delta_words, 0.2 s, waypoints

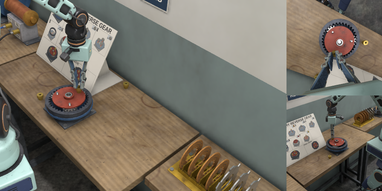R -189 815 1037, 0 100 0, -99 0 11, 13. Base. Camera 934, 5 64 77, 100 -7 0

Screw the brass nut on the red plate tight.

R left 2 down 1 tipaway 0 open 1 B500500500
